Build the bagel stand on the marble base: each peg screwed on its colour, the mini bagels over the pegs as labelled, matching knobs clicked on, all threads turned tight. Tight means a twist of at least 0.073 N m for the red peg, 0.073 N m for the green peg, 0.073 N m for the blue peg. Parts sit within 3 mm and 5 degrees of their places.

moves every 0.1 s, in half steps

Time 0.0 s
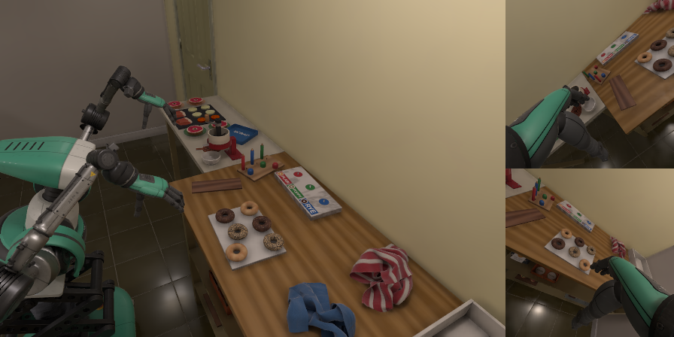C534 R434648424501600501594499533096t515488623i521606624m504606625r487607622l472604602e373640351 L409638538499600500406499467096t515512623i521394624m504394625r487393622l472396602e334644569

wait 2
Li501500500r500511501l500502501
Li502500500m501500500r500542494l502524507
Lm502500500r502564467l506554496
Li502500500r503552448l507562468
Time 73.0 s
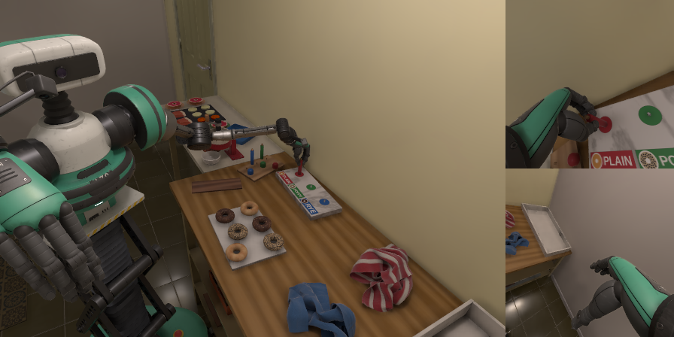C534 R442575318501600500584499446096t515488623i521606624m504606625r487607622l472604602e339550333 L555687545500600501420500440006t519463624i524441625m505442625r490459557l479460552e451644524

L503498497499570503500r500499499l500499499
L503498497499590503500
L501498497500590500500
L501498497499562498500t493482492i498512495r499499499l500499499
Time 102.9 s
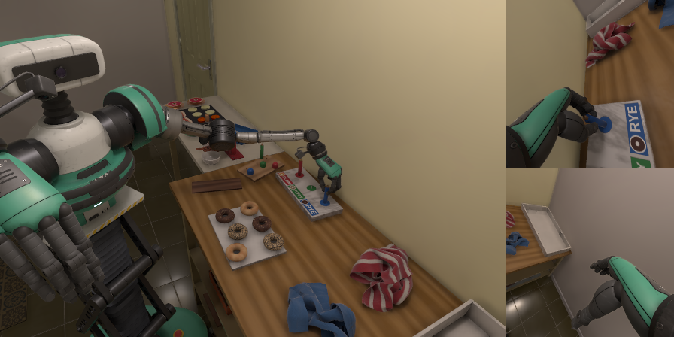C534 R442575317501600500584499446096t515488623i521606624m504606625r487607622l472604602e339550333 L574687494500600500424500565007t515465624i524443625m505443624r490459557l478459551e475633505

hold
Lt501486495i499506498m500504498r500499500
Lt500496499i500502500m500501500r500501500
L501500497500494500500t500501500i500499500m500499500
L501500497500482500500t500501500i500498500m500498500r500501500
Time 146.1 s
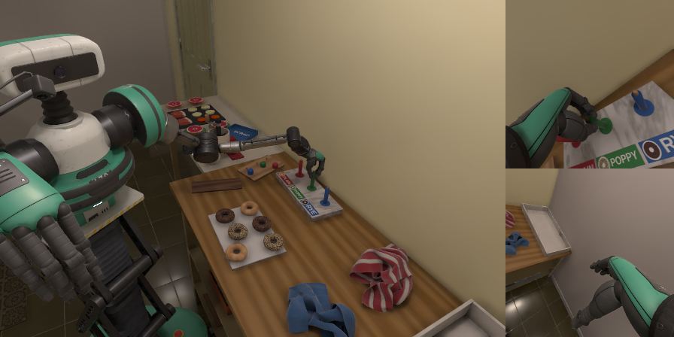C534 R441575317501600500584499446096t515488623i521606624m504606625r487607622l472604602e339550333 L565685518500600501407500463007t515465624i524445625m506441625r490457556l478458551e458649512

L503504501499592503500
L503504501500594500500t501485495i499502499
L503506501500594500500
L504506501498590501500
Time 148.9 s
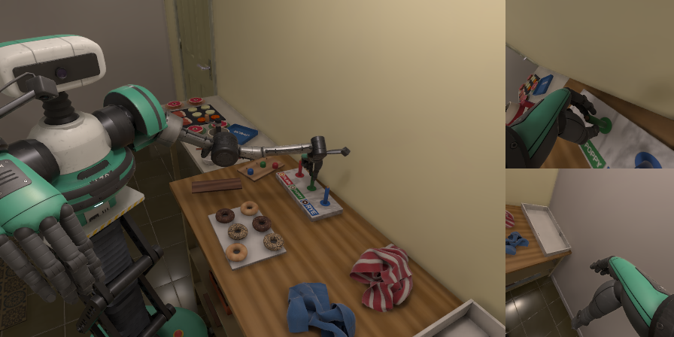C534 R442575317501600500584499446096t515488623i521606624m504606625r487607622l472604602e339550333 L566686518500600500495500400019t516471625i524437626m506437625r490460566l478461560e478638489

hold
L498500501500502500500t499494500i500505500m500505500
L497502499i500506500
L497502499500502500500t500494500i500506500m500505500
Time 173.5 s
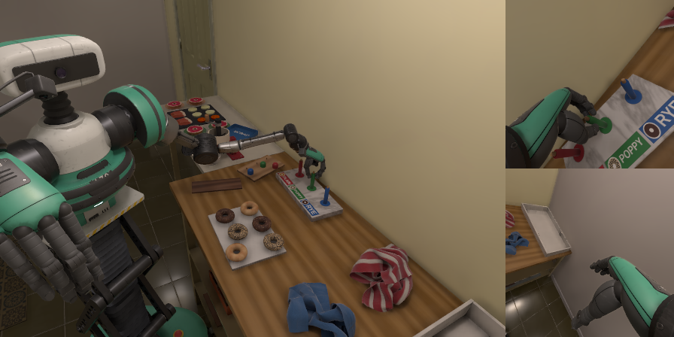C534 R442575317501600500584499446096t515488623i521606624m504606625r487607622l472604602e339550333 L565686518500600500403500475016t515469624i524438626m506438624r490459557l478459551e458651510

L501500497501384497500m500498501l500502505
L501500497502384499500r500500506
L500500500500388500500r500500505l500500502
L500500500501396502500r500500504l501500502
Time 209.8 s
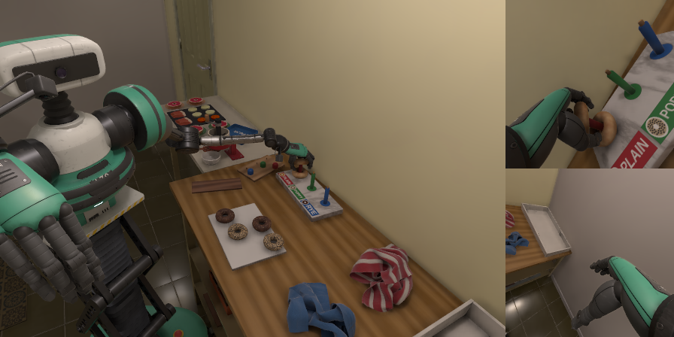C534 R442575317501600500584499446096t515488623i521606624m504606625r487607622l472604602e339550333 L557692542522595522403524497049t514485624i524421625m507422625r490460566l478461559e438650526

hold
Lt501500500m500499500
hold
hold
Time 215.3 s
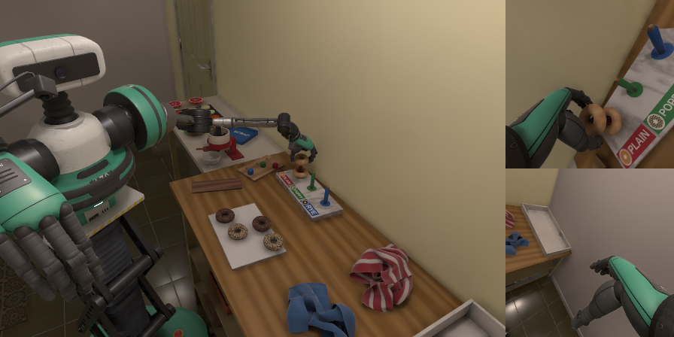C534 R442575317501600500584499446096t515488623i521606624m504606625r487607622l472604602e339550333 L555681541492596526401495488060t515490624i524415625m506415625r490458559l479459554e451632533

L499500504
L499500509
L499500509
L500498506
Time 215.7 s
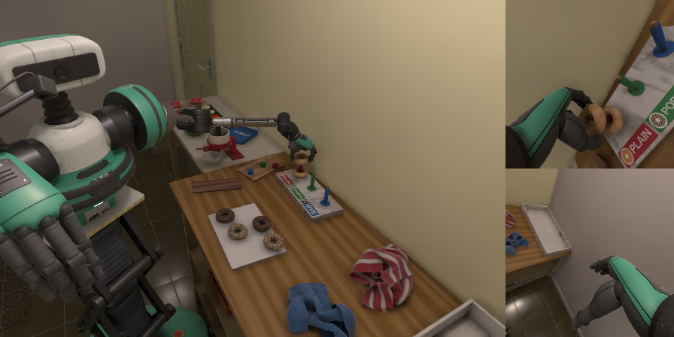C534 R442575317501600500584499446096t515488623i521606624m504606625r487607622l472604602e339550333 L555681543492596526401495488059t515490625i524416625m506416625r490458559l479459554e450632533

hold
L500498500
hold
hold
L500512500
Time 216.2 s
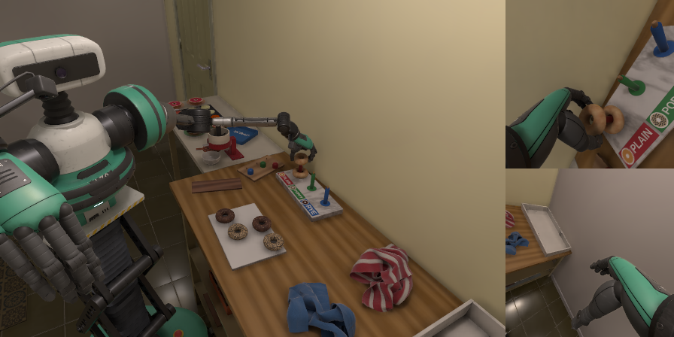C534 R442575317501600500584499446096t515488623i521606624m504606625r487607622l472604602e339550333 L555681543492596526401495488058t515489625i524416625m506416625r490458559l479459554e450632533

L498524501t501494500i500503500m500503500
L498534501
L500538500
L500540500m500505500
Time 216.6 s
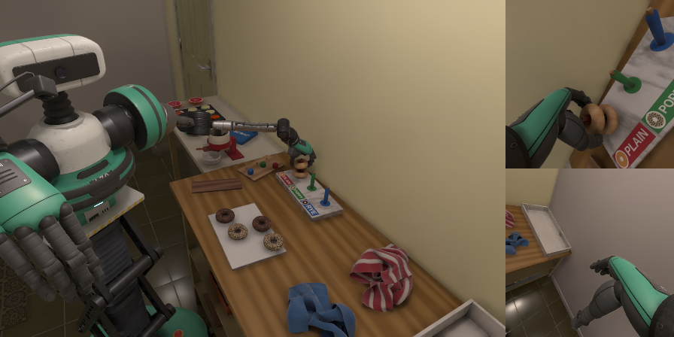C534 R442575317501600500584499446096t515488623i521606624m504606625r487607622l472604602e339550333 L555689543492596526401495488056t516488625i524417625m506415625r490458559l479459554e451634532

L498532501
L498518501
hold
Lt499495499i500502500
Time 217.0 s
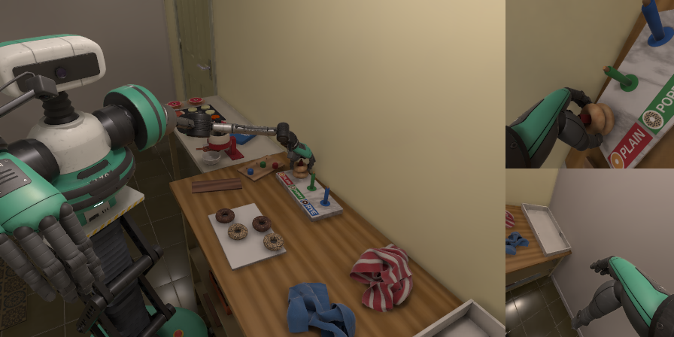C534 R442575317501600500584499446096t515488623i521606624m504606625r487607622l472604602e339550333 L555692543492596526401495488056t516487625i524418625m506416625r490458559l479459554e451636531

hold
Lt499497500m500504500
Lt500499500i500501500m500501500
L500500500500498500500t500501500i500499500m500499500
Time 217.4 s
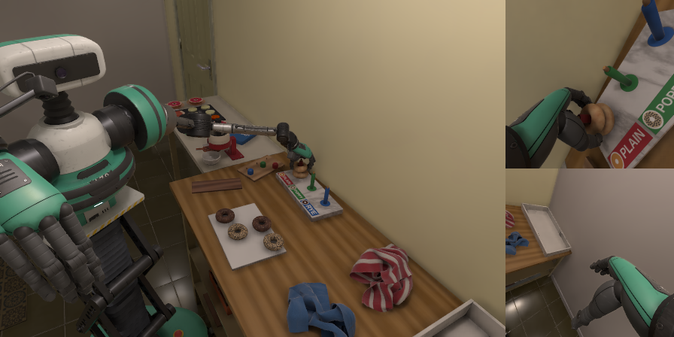C534 R442575317501600500584499446096t515488623i521606624m504606625r487607622l472604602e339550333 L555692543492596526401495488055t516487624i524418625m506416626r490458559l479459554e451636531

Lt500502500i500498500
Lt500503500i500497500m500498500
L500498500500502500500t500503500i500497500m500497500
L500492500t500507500i500494500m500494500r500500501l500500501
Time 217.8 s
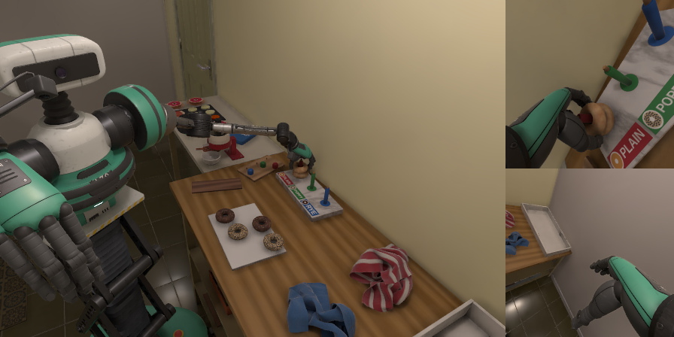C534 R442575317501600500584499446096t515488623i521606624m504606625r487607622l472604602e339550333 L555692543492596526401495488062t516490624i524414625m506413626r490458559l478459554e451636531

L500476500t500512500i500490500m500490500r500500502l500501502
L499456498t500513500i500489500m500489500r500499503l500501504
L496430495498502501500m500493500r500499503
L490416482496504499500i499496500r500500502l501501503
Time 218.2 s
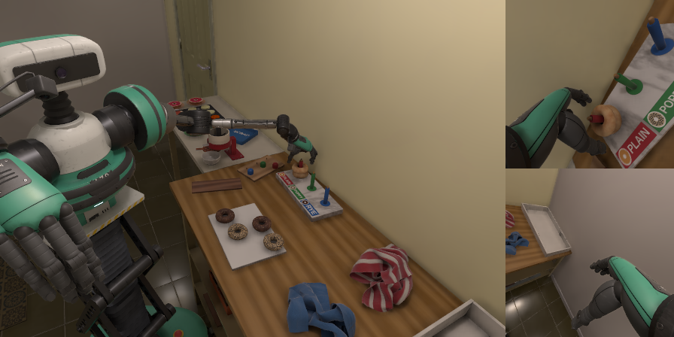C534 R442575317501600500584499446096t515488623i521606624m504606625r487607622l472604602e339550333 L555681542492597525401495489086t515504624i524403626m506402626r490457562l478460558e450633533

L473436450493508498500r499500502l500500502
L452466419491510499500e458520512
L441488404491510499500r500501501l500500501e452528508
L439496400491510499500r500501501
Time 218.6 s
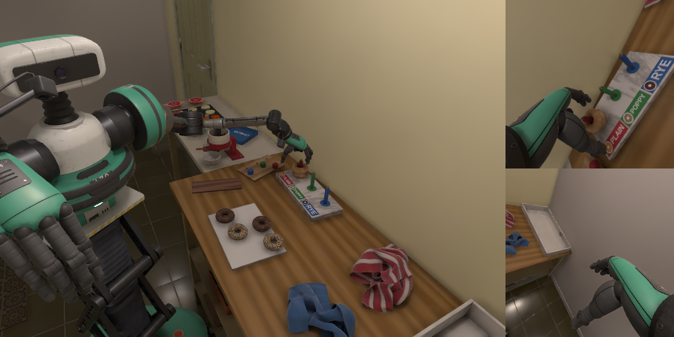C534 R442575317501600500584499446096t515488623i521606624m504606625r487607622l472604602e339550333 L546674528496598521400496495088t515504624i523402626m506402626r490458564l478461559e442636535

L441502399489510499500
L441506397489510499500r500501501
L441510397489510499500
L441512397489510499500r500501501e470520493
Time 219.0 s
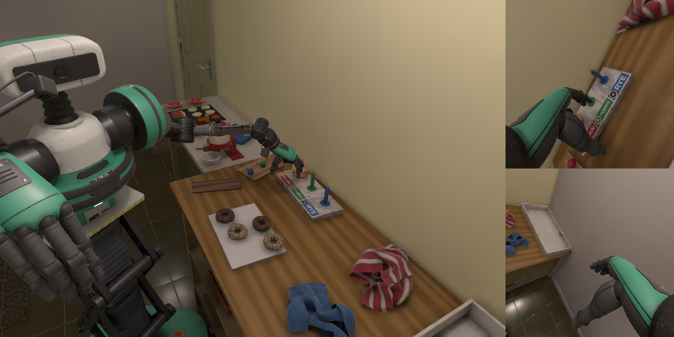C534 R442575317501600500584499446096t515488623i521606624m504606625r487607622l472604602e339550333 L533675505499599514400498504088t515504624i523402626m506402626r490459565l478461560e434643534

L441512399487510500500r500501501e475516494
L441514399488510502500
L441520399490510501500
L442524401489510499500
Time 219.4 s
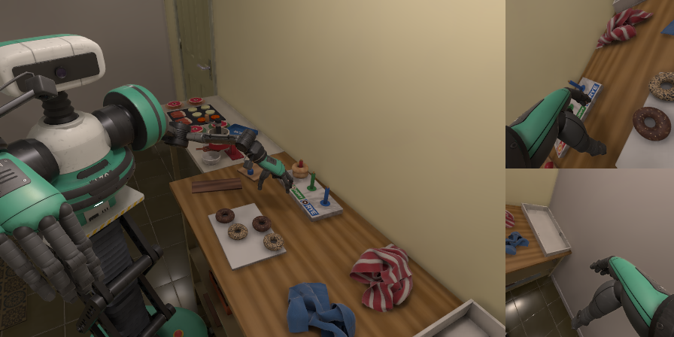C534 R442575317501600500584499446096t515488623i521606624m504606625r487607622l472604602e339550333 L522678486500600508400499510088t515504624i523402626m506402626r490460566l478461560e429647532

L445532404489510499500
L448542412490510501500
L461552435492510501500e484514490
L474554460494506500500e485510492
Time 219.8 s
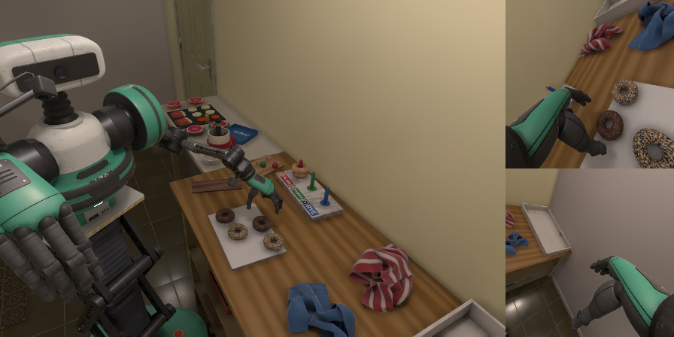C534 R442575317501600500584499446096t515488623i521606624m504606625r487607622l472604602e339550333 L511686468500600502401500517088t515504624i523402626m506402626r490460566l478461560e425651529

L487536481
hold
hold
L501500502
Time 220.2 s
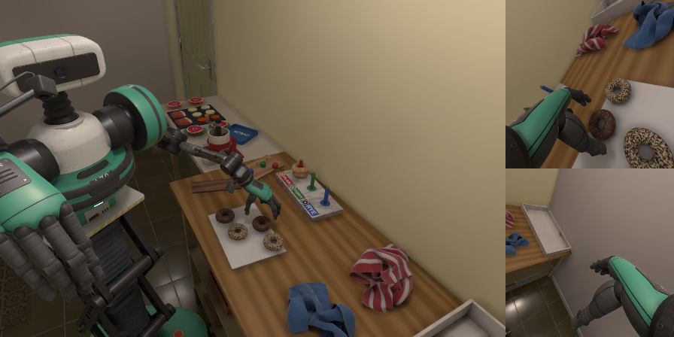C534 R442575317501600500584499446096t515488623i521606624m504606625r487607622l472604602e339550333 L510691466500600500402500518088t515504624i523402626m506402626r490460566l478461560e424652529

L500504500t500499500i500502500m500501500
L497526499t500494501m500502500
L495546497t500499500i500501500m500501500
L496550499
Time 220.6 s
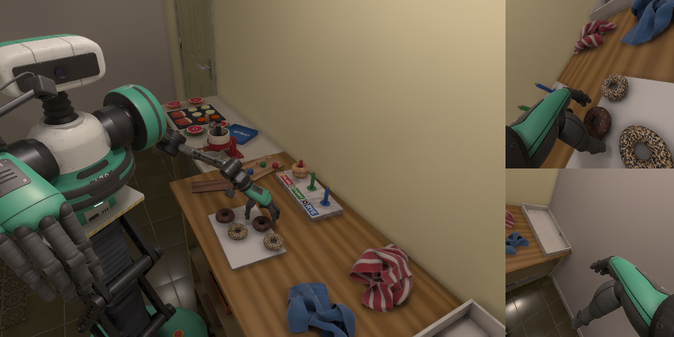C534 R442575317501600500584499446096t515488623i521606624m504606625r487607622l472604602e339550333 L509698465500600500402500518083t516501625i523403626m506403626r490460566l478461560e422653528

L498542501500502500500
L498524501
hold
L500500500
hold
Lt500497500i500502500m500502500
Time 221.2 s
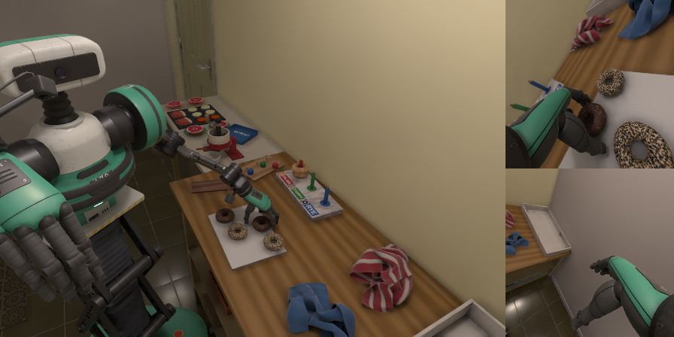C534 R442575317501600500584499446096t515488623i521606624m504606625r487607622l472604602e339550333 L509702465500600500402500518085t515503624i523403626m506403626r490460566l478461560e421654527

L501498497500498500500t500492500i500507500m500508500
Lt500488500i500511500m500511500
Lt500489500i500511500m500511500
Lt500490500i500511500m500511500
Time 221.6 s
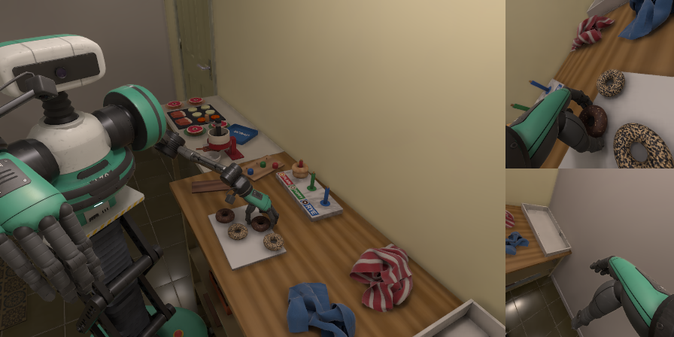C534 R442575317501600500584499446096t515488623i521606624m504606625r487607622l472604602e339550333 L509702465500600500402500518067t516494624i523413626m506411626r490460566l478461560e421654527

Lt500498500i500498500m500501499
Lt500495500i500498500m500501499r500499498l501500498
Lt500494500i500497500r500500497
L500496500t500494500i500502500m500503500l501500497
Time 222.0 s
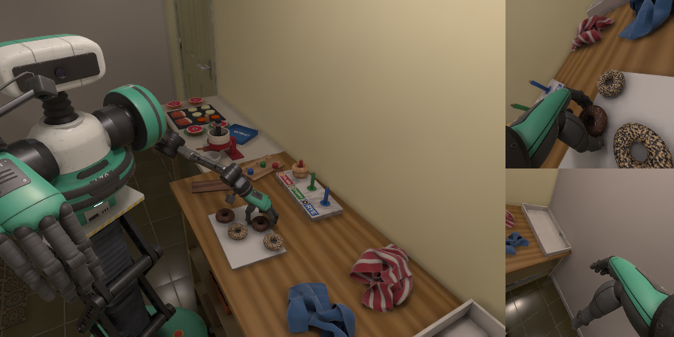C534 R442575317501600500584499446096t515488623i521606624m504606625r487607622l472604602e339550333 L509702465500600500402500518066t516493624i523412626m506412625r490460564l479461558e421654527

L500480500m500504500r500500497
L504460501m500505500r500500497l500500498
L524438509t499495500l500500498
L546428518r500499498l500499498
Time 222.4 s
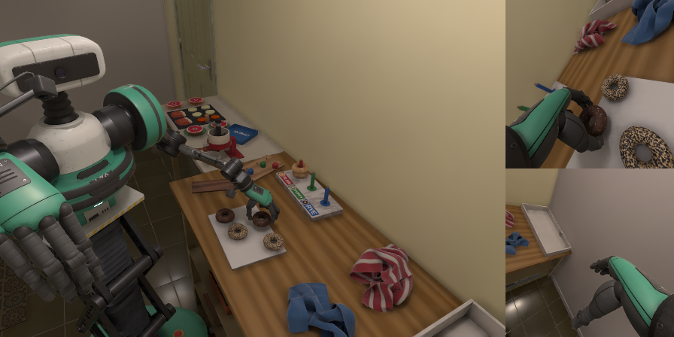C534 R442575317501600500584499446096t515488623i521606624m504606625r487607622l472604602e339550333 L511694466500600500402500518064t516492624i523414626m506413625r490460561l479461556e424653528

L569430530t499494500
L587440539
L599452543t500495500i500502500m500504500r500499499l500499499e571470504
L601460544
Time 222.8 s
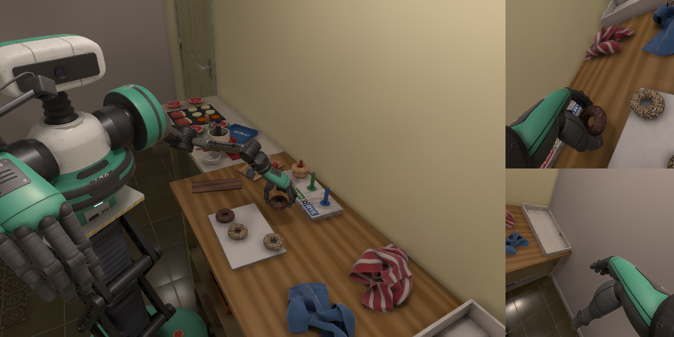C534 R442575317501600500584499446096t515488623i521606624m504606625r487607622l472604602e339550333 L528682473500600500402500518062t515491625i523414626m506413626r490459560l478460554e437648529

L602466546
L602470546
L604472546
L604476546t501494500m500504499
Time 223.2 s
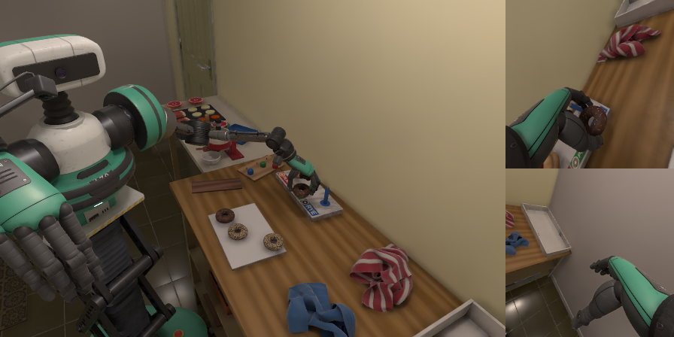C534 R442575317501600500584499446096t515488623i521606624m504606625r487607622l472604602e339550333 L549675482499600500402499518061t515491625i523415626m506414626r490458559l478459554e452641526

L604482548
L602488546
L586504537
L564516527
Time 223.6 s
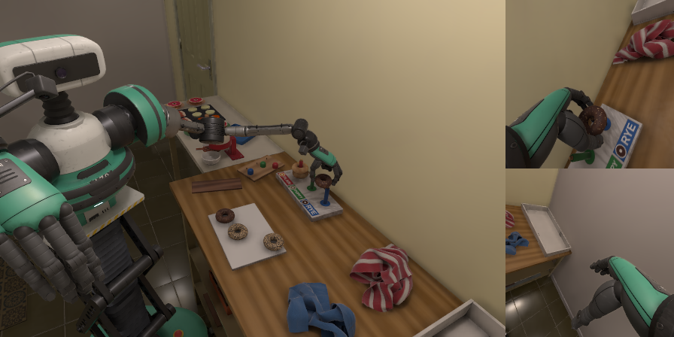C534 R442575317501600500584499446096t515488623i521606624m504606625r487607622l472604602e339550333 L570673491499600499402499518060t516490625i523415626m506414625r490458559l478459554e466635518

L534516514i500502500m500504500
hold
hold
L497502497
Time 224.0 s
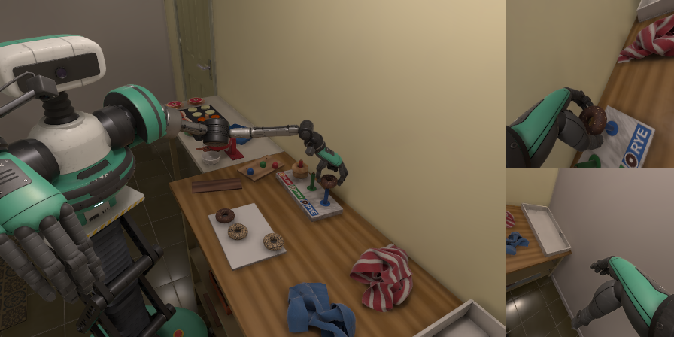C534 R442575317501600500584499446096t515488623i521606624m504606625r487607622l472604602e339550333 L575675493500600499402500519059t516489625i523416626m506415625r490458559l478459554e469635514

L499504498502500499500
L497520499
L495540497t499495500i500502500m500504500
L495556497
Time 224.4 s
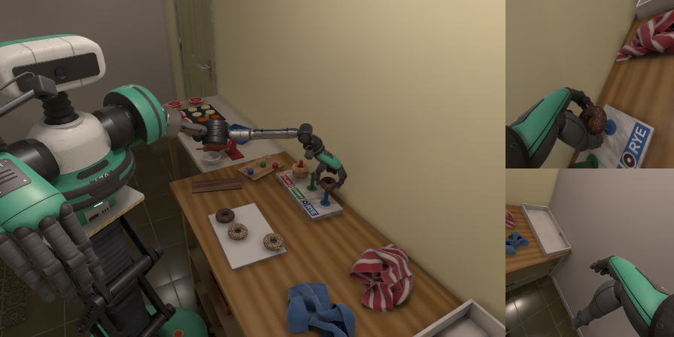C534 R442575317501600500584499446096t515488623i521606624m504606625r487607622l472604602e339550333 L574679493500600500402500518058t516489625i523416626m506415625r490458559l478459554e468637514

L497564499
L498570501
L498570501
L498556501
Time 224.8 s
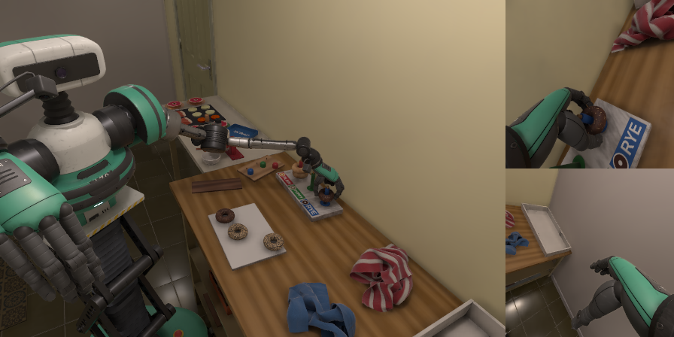C534 R442575317501600500584499446096t515488623i521606624m504606625r487607622l472604602e339550333 L574693493500600500402500518057t515488625i523417626m506415626r490458559l478459554e467641511

L498540501m500505499
L498522501
Lt501496499
hold
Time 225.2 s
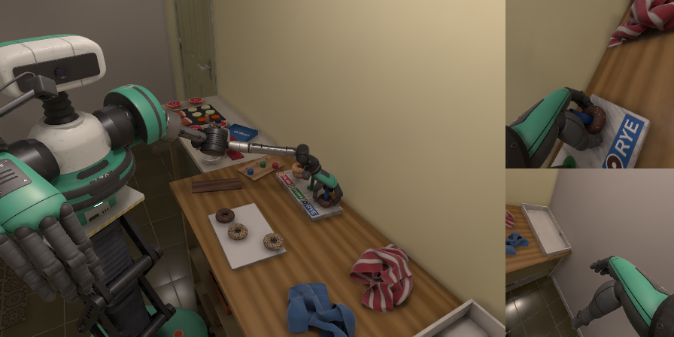C534 R442575317501600500584499446096t515488623i521606624m504606625r487607622l472604602e339550333 L574699493500600500402500518056t515487625i523417626m506416625r490458559l478459554e467642509

Li500502500
Lt500498500m500504500
L500498500t500499500i500501500m500501500
L500494500t500501500i500499500m500499500
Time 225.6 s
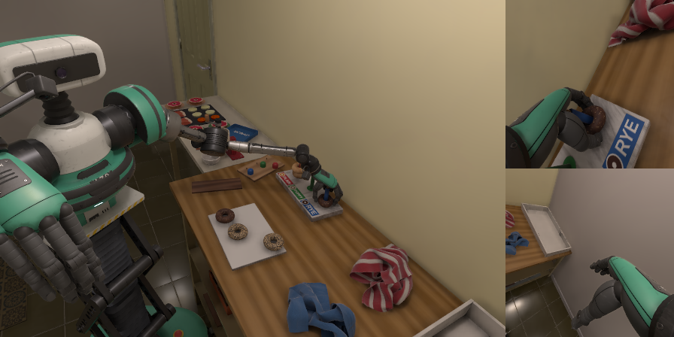C534 R442575317501600500584499446096t515488623i521606624m504606625r487607622l472604602e339550333 L574699493500600500402500518055t515487624i524417626m506416625r490458559l478459554e467642509

L498478501t500502500i500498500m500498500
L500456500t500503500i500497500m500498500
L500432500500502500500t500503500i500497500m500497500
L497416497500508500500t500508500i500494500m500494500r500500502l500500502
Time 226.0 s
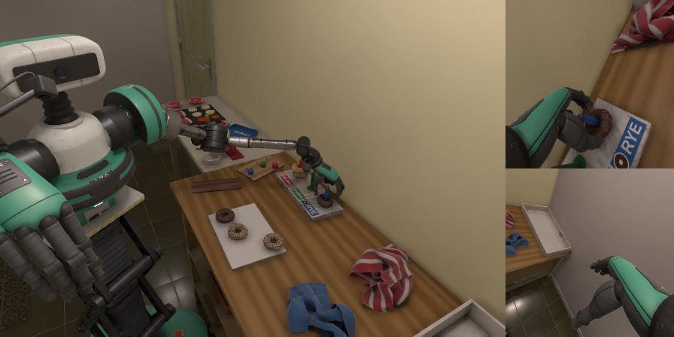C534 R442575317501600500584499446096t515488623i521606624m504606625r487607622l472604602e339550333 L574688493500600500402500519061t515489624i524414626m506413625r490458559l478459554e467640512

L477414493500522500500t500513500i500489500m500489500r500502503l500501504
L453428486498536501500t500514501i500489500m500490500r500502504
L425454478499544503500t500510500r500502503l501501503
L405478475501546502500t500504500r500500502l501501502
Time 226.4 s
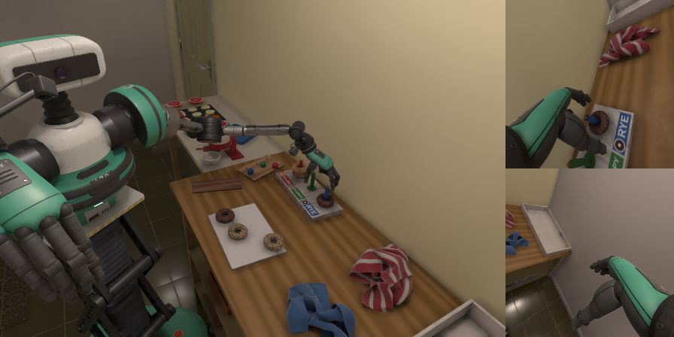C534 R442575317501600500584499446096t515488623i521606624m504606625r487607622l472604602e339550333 L562675490501600500410500544087t515504625i524402626m506402626r490461564l479460558e462636521

L394494472501546502500r500500502
L392498473499546503500l500500501
L393502475499546503500l500500501
L391504477499546503500r500499501
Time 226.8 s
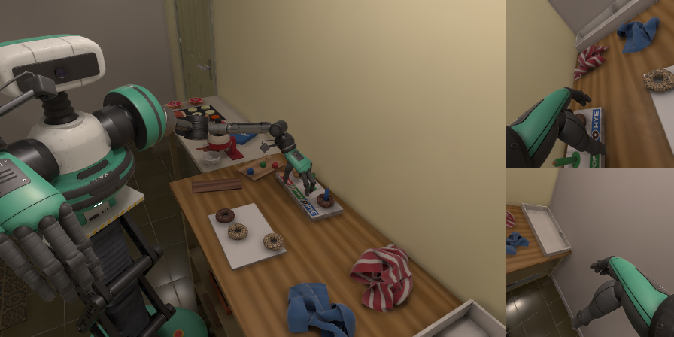C534 R442575317501600500584499446096t515488623i521606624m504606625r487607622l472604602e339550333 L540675484501600501429500570088t515504625i524402626m506402625r490461565l479461559e448638531

L392506479499546503500
L392508479499546503500
L393510481499544503500
L391510483499544503500
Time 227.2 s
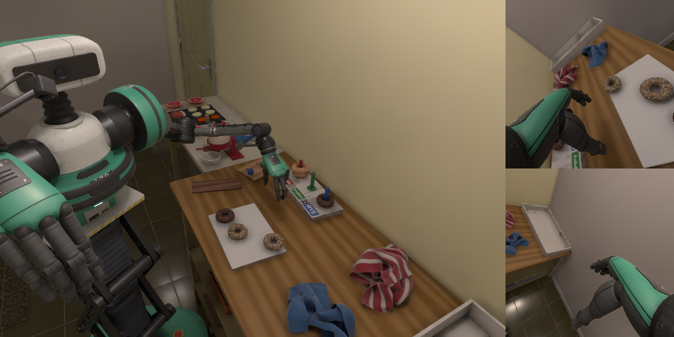C534 R442575317501600500584499446096t515488623i521606624m504606625r487607622l472604602e339550333 L517676480501600500455501589088t515504625i524402626m506402625r490460566l479461560e435643533

L391512483501546504500
L392514485501546504500
L392518487499546503500
L392524487499546503500
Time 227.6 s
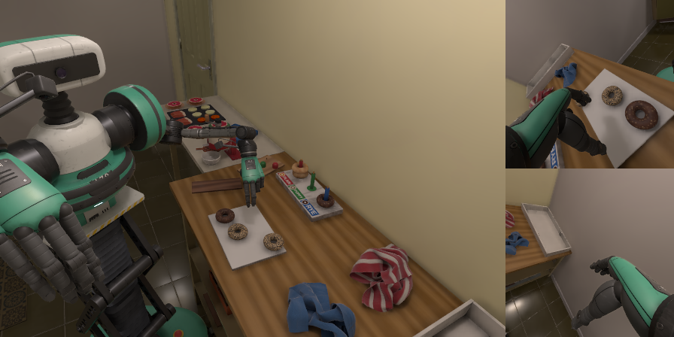C534 R442575317501600500584499446096t515488623i521606624m504606625r487607622l472604602e339550333 L495679478501600500487500599088t515504625i524402626m506402625r490460566l479461560e422645535

L393532489501546502500
L401540493501544502500
L425550495499534503500
L452552495499524503500
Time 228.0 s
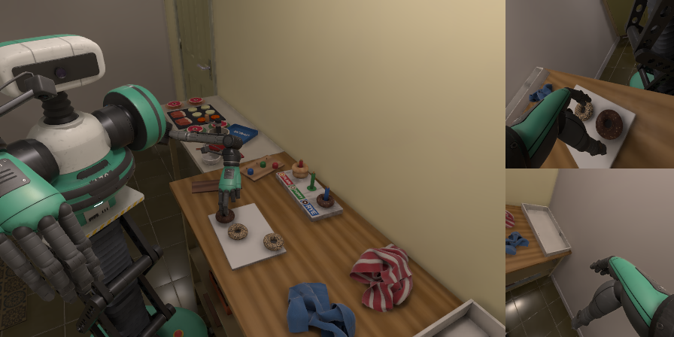C534 R442575317501600500584499446096t515488623i521606624m504606625r487607622l472604602e339550333 L477688476501600500514500599088t515504625i524402626m506402625r490460566l479461560e410645535

L478536499501512502500
L494514500
hold
hold
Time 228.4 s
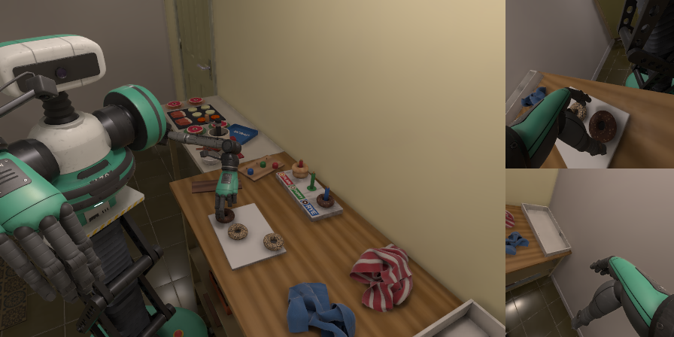C534 R442575317501600500584499446096t515488623i521606624m504606625r487607622l472604602e339550333 L475691476500600500518500598088t515504625i524402626m506402625r490460566l479461560e409645535

L500524506t500499500i500501500m500501500
L499548511t500497501
L499554509t500490501i500504501m500505500r500500498l500500498
L499542504t500499500i500499500m500501500r499500500l501500500
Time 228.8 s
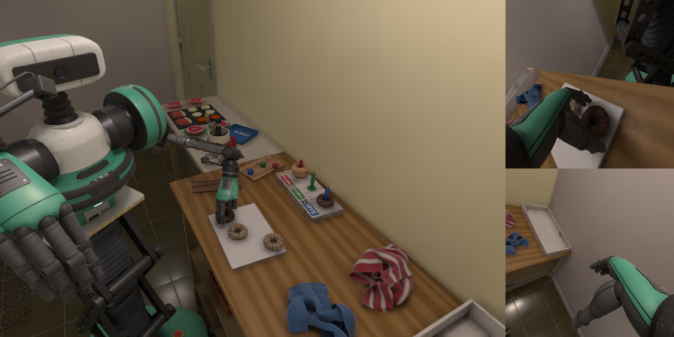C534 R442575317501600500584499446096t515488623i521606624m504606625r487607622l472604602e339550333 L475700477500600500518500598080t515499626i524404626m506404625r490460565l479461559e408646534

L500524500t500493501i500503501m500504500r500500499l500500499
L500508500t500505499i500499499m500498500r500500501l500500501
Lr500500501
hold
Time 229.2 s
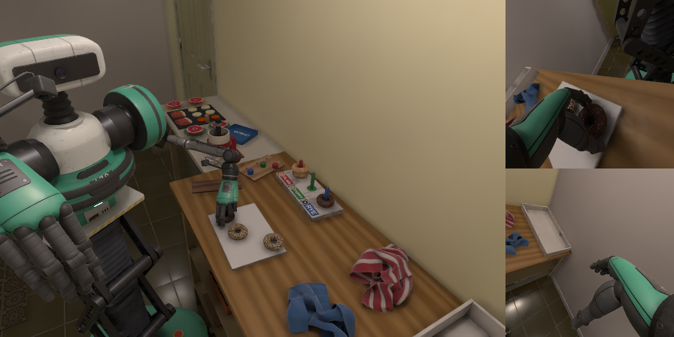C534 R442575317501600500584499446096t515488623i521606624m504606625r487607622l472604602e339550333 L475702477500600500518500598083t515502625i524404626m506403626r490460566l478461559e408646534

Lt500501500i500500499m500503500
Lt500493500i500507500m500509500
Lt500489500i500512500m500512500
Li500513500m500512499
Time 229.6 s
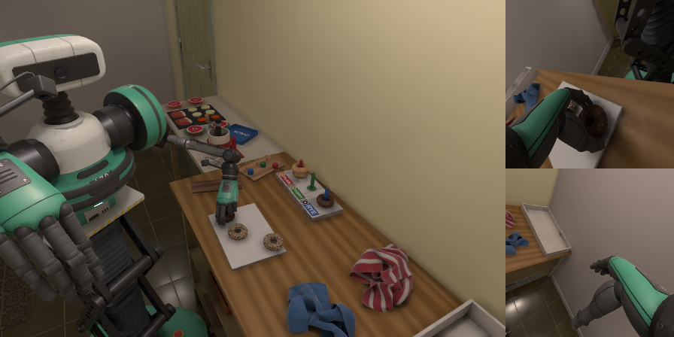C534 R442575317501600500584499446096t515488623i521606624m504606625r487607622l472604602e339550333 L475702477500600500518500598068t515495625i524412625m506412626r490460566l478461560e408646534

Lt500491500i500511500m500506500
Lt500499500i500499500m500501500
Lt500495500i500498500r500500497l501500498
hold
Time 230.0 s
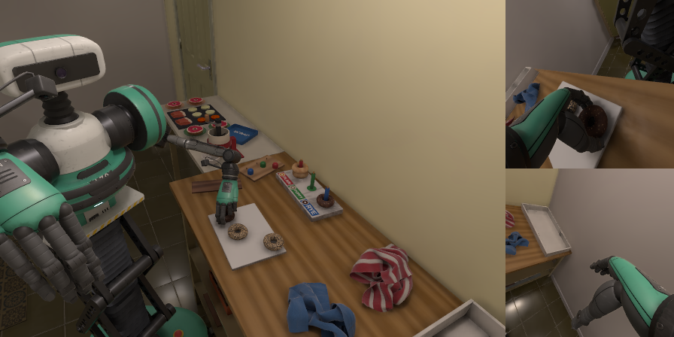C534 R442575317501600500584499446096t515488623i521606624m504606625r487607622l472604602e339550333 L475702477500600500518500598067t515495625i524414625m506413626r490460565l479461559e408646534

L500496500t500494500i500503500m500503499r500500497l501500497
L500482500m500505499r500500497
L504464501500498500500i500504500r500500497l500500498
L523446501500486500500t500494500l500500498
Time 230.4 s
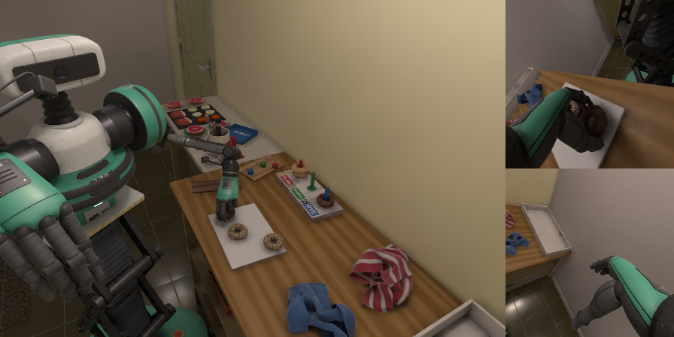C534 R442575317501600500584499446096t515488623i521606624m504606625r487607622l472604602e339550333 L476697478500600500516500599064t515494625i524415625m506415625r490460561l479461556e408646534

L547436503500470500500r500499498l500499498
L573440505500458500500
L591450508500454500500
L602460508499454498500
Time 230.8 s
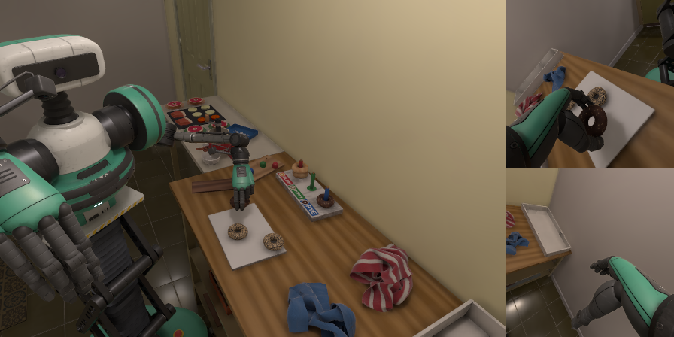C534 R442575317501600500584499446096t515488623i521606624m504606625r487607622l472604602e339550333 L492685479500600500486500599063t515493625i524415625m506415625r490459560l479460554e414647534

L604466510499454498500t500494500i499503500m500504500r500499499l500500499
L603470512499454498500
L603474512499454498500
L604476514499452498500
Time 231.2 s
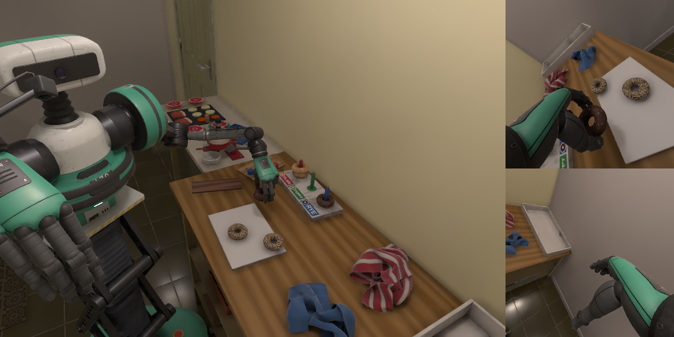C534 R442575317501600500584499446096t515488623i521606624m504606625r487607622l472604602e339550333 L514679481500600500454500589061t515492625i523416625m506416625r490458559l478460553e427647532

L604478516499452498500
L605482518501454497500e564478496
L605484518501454497500
L606484520501454497500t500494500i500503500m500504500
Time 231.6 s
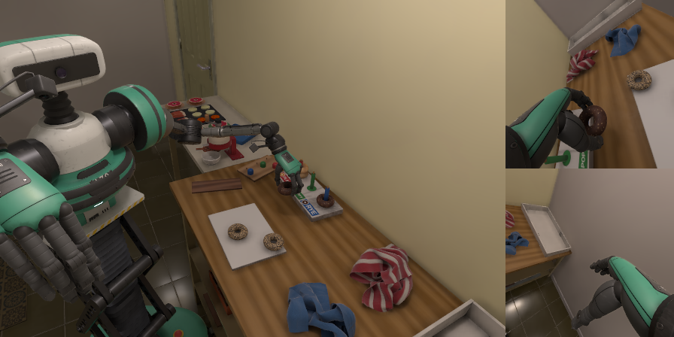C534 R442575317501600500584499446096t515488623i521606624m504606625r487607622l472604602e339550333 L536675484499600500427500569060t515491625i523417625m506416625r490458559l478460553e441643531

L604484522501452497500
L604486522501452497500
L605490524501454497500
L606492526501454497500
